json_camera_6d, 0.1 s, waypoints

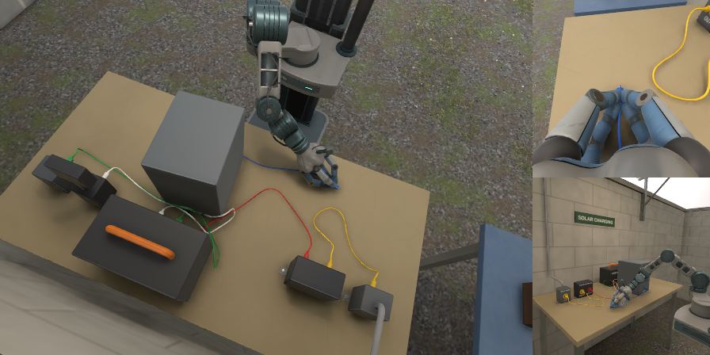R 219 13 1001, 64 66 38, -77 56 31, 4, tips 0 -9 160, 10 0 160, 0 14 156, -14 0 156. Base. Camera 922, 9 -42 -90
{"arm": {"position": [0.219, 0.013, 1.001], "rotation": [0.009, 0.495, -0.869, -0.768, 0.560, 0.311], "gripper": 0.004, "thumb": [0.000, -0.009, 0.160], "index": [0.010, 0.000, 0.160], "middle": [0.000, 0.014, 0.156], "ring": [-0.014, 0.000, 0.156]}, "base": [0.000, 0.000, 0.000]}

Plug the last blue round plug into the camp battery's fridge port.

{"arm": {"position": [0.220, 0.010, 0.993], "rotation": [0.009, 0.489, -0.872, -0.760, 0.571, 0.312], "gripper": 0.000, "thumb": [0.000, 0.003, 0.154], "index": [-0.008, 0.000, 0.151], "middle": [0.000, 0.007, 0.153], "ring": [-0.007, 0.000, 0.153]}, "base": [0.000, 0.000, 0.000]}
